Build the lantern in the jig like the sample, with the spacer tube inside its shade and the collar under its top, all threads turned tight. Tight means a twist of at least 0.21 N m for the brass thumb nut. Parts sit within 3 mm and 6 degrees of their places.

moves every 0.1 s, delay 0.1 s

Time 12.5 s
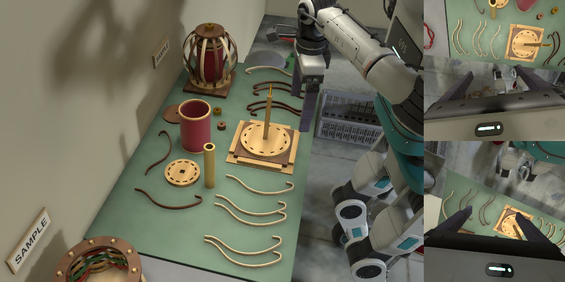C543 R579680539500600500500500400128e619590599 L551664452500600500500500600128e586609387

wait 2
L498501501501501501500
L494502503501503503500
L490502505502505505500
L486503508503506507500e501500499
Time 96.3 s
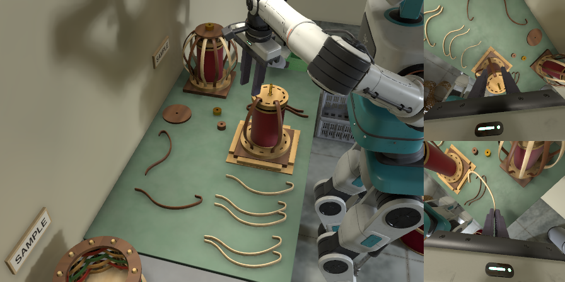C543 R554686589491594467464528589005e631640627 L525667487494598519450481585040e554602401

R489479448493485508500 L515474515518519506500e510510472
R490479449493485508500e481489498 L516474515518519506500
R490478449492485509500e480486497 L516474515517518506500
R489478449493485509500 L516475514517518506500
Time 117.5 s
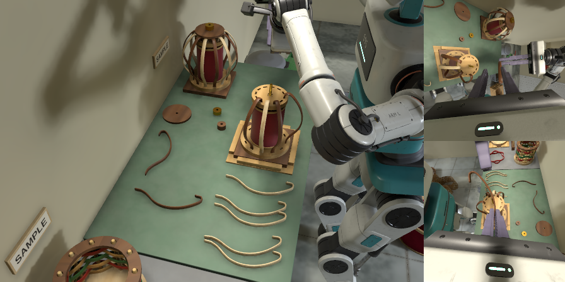C543 R541660520491573432405514528005e597626619 L540643501504571571509429570038e553623385

R499502491498497503500 L503522522500500500500
L503523523
L502519518e493500511
L502513513
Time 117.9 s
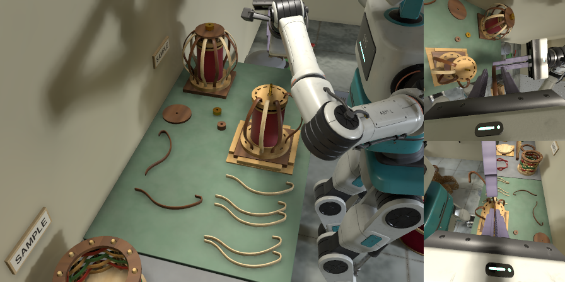C543 R541660516491571430403511523005e596627618 L541653510505571571509429570038e549624391

L501506507
L501502502
hold
hold
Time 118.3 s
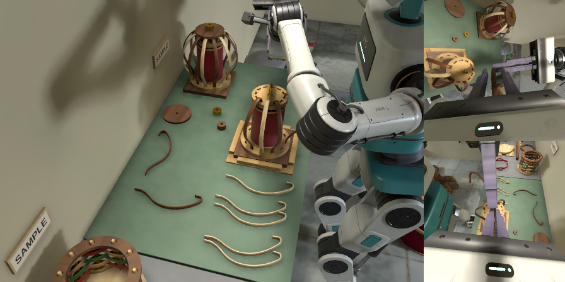C543 R541660516491571430403511523005e596627618 L542655513504571571509429570038e548624392

hold
L499500499501500500500
L499501499502499500462
L499501499
hold
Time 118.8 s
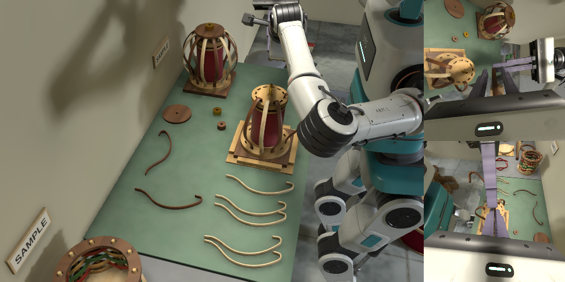C543 R541660516491571430403511524005e596627618 L541655512504569572509428569036e549625391

hold
L500500500
hold
R500500500500500500519
hold
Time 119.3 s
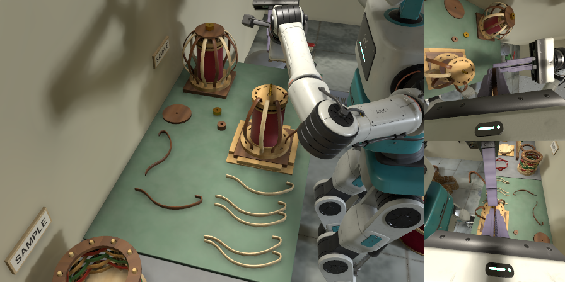C543 R541660516491571430403511524005e596627618 L541655512504569572509428569011e549625391

hold
hold
R500498502
R501490510
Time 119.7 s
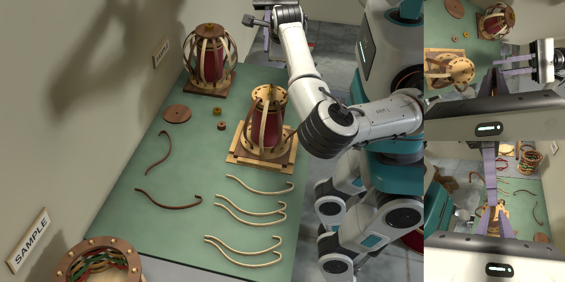C543 R541660516491571430403511524024e596627618 L541655512504569572509428569011e549625391

R502481520500502499500 L499499500499500500500
R504480528503508494500 L495496500494501501500
R505484531506516487500e515487503 L488492500488502502500
R504492532509524479500 L480486500481502504500
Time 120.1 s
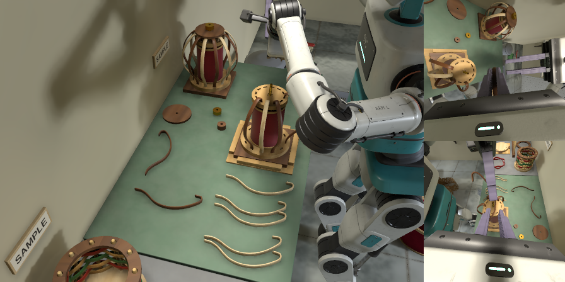C543 R542652529489576436411522541024e602624620 L537653512504578563512438577011e547621396

R505499532512530475500 L473482499475502505500
R505502530513532476500 L467483498471503506500
R505502529512532478500 L463487496469504506500
R506501529512533480500 L461498494471504506500
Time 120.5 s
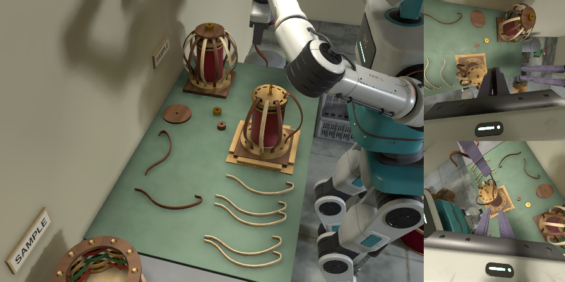C543 R545652542493589455453536580024e603618619 L523646511499597524520477595011e545605423

R505501530513536482500e504483495 L460512492474505506500
R505500527512534484500e503483494 L467527493481504504500
R505500522510528487500 L480541498491503502500
R503500516508520491500 L488549501497502502500
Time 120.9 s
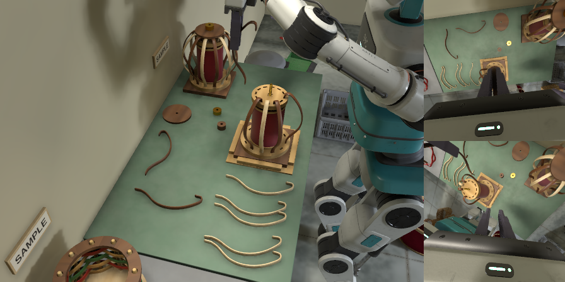C543 R547652553496596472498528596024e605612617 L512657509496600502526499597011e545607442

R502500509505512494500 L492551501500501501500e490518495
R501500505503506497500 L494550501
L495550502500501500500
L495549502
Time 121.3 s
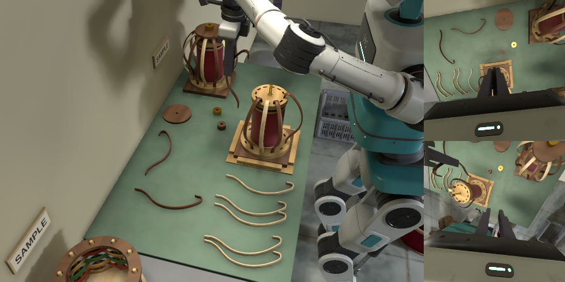C543 R548652555499597477511523597024e604610616 L509679510495600501527500596011e541616440

L496546502
L497536501
L498523500
L499512500
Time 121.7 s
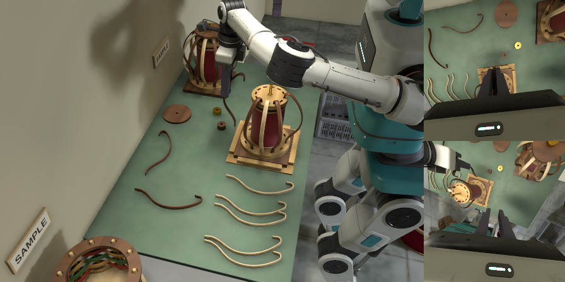C543 R547652555499597477511523597024e604610616 L508696510495600501527500596011e539623440

L499504500
hold
hold
hold
L508501498
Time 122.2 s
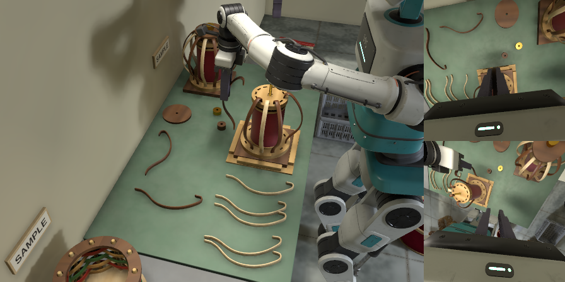C543 R548652555499597477511523597024e604610616 L507696510495600501527500596011e538624440

L515503496
L517503495
L517503495
L513504496
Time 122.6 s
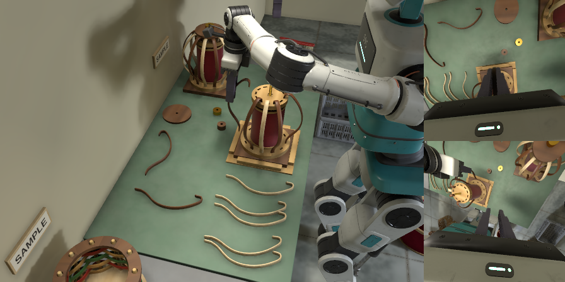C543 R548652555499597477511523597024e604610616 L514698509495600501527500596011e538623436

L508504498
L503505499
L501507500
L500508500
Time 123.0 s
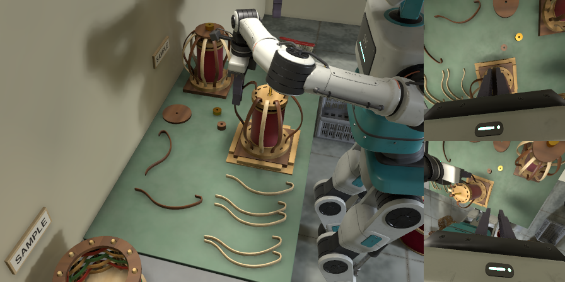C543 R548652555499597477511523597024e604610616 L516700508495600501527500596011e538624435

L500509500
L500509500
L500507500
L500504500e500499502
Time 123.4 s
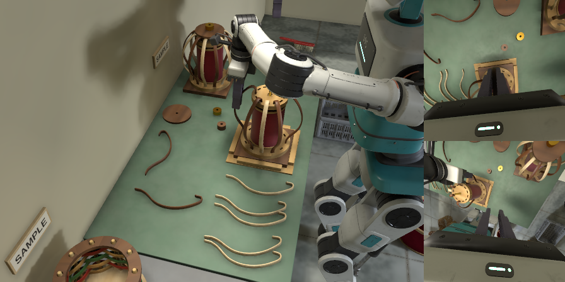C543 R548652555499597477511523597024e604610616 L516703508495600501527500596011e537626435

Le501496501
hold
hold
L500500500500500500517
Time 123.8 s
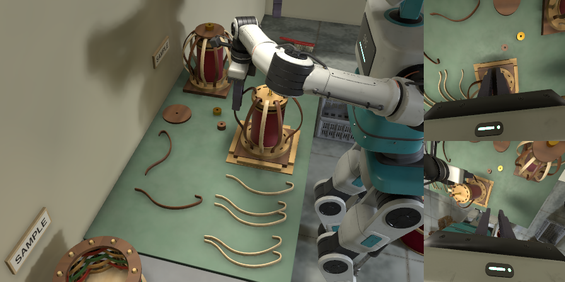C543 R548652555499597477511523597024e604610616 L516704508495600501527500596011e538625435

hold
hold
hold
hold
hold
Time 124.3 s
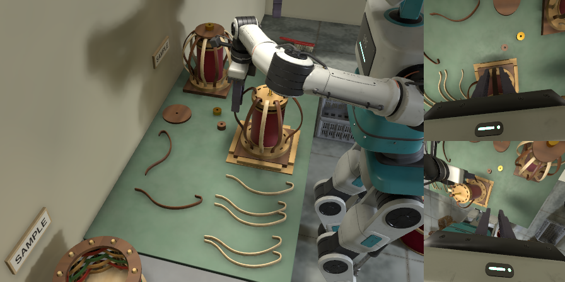C543 R548652555499597477511523597024e604610616 L516704508495600501527500596028e538625435

L499498500
L498487500
L498473501500500500506
L497459501
L497450500500501500510
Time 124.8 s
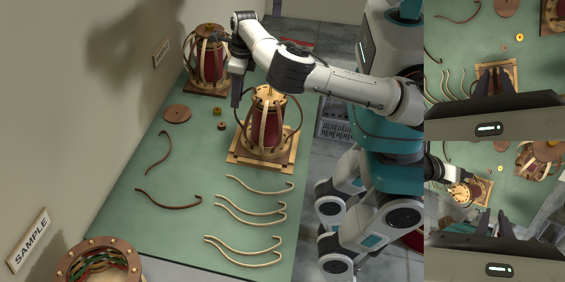C543 R547652555499597477511523597024e604610616 L516696508495600501527500596028e539620435

L500448497
L504452491499502499500
L511465475499502499500
L517480460500502499500
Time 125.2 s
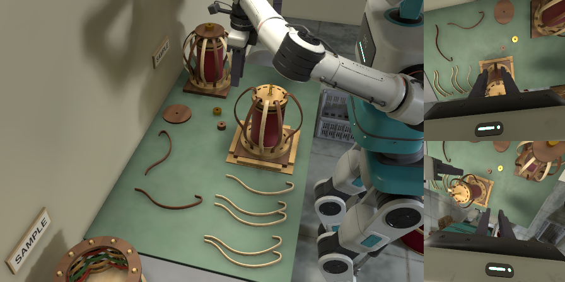C543 R548652555499597477511523597024e604610616 L517674505496600501530500595038e542611430

L520491452500503499500e508492450
L522496450
L522498451499502499500
L521500451499503498497
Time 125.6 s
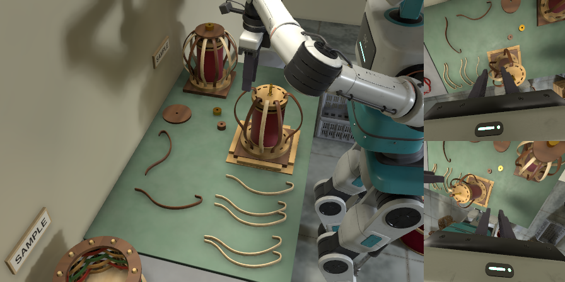C543 R548652555499597477511523597024e604610616 L526670482496600501533500594038e546610408

L519507451499503498500
L515516452499503498500e517513456
L508529460499502498500e514517464
L501538469499502498494e510521472
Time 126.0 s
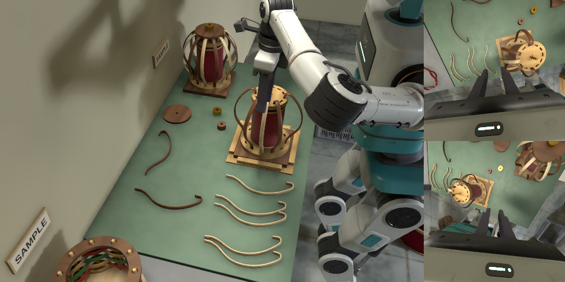C543 R548652555499597477511523597024e604610616 L532677462498600501537500593035e553615389

L496540480499502499500
R500500500 L494537487499502499497
L493541490
L493548491500502500497
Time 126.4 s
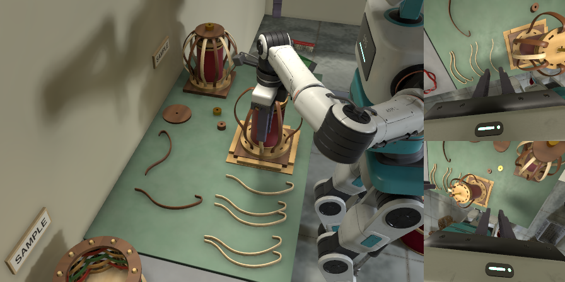C543 R548652555499597477511523597024e604610616 L530694455500600500540500592026e554625383

L494552492e498521496
L496552494500501500500e497518499
L497551497500501500500
L499547499500501500500
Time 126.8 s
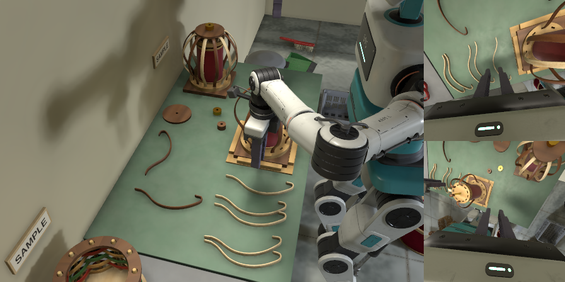C543 R548652555499597477511523597024e604610616 L528715452500600500542500591023e552634383

L500535500
L500522500500501501497
L500510500
L500502500500500500500
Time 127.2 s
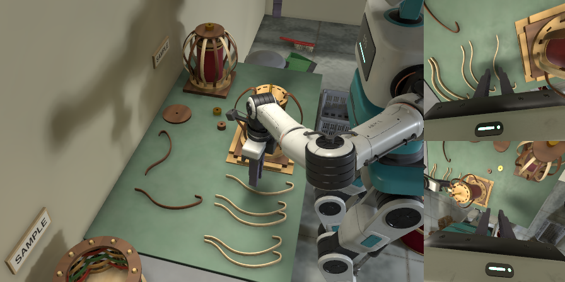C543 R548652555499597477511523597024e604610616 L528728452500600500543500590023e551639384

hold
hold
hold
L500509499
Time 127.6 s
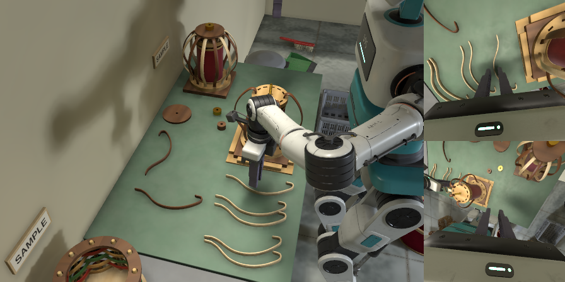C543 R548652555499597477511523597024e604610616 L528728452500600500543500590020e551639384

L501519499
L501521499500499500500
L500518499
L500514500
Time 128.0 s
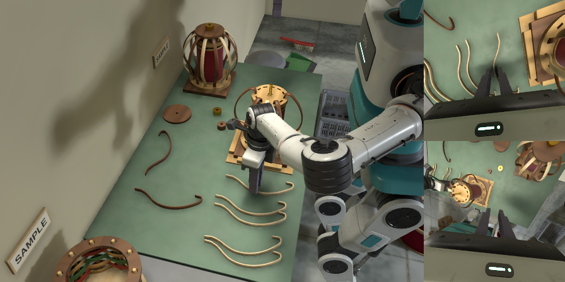C543 R548652555499597477511523597024e604610616 L528736452500600500542500591020e550643385

L501511500
L500506500
hold
hold
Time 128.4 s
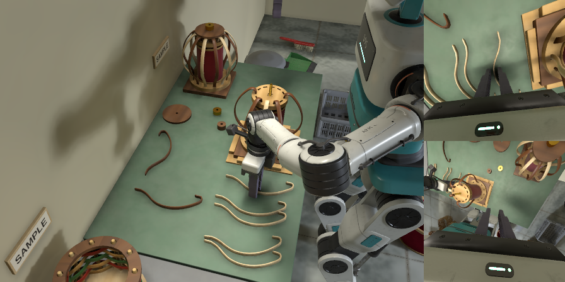C543 R548652555499597477511523597024e604610616 L528739452500600500542500591020e550644385

L500500500500500500480
hold
hold
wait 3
R500500499 L500498500
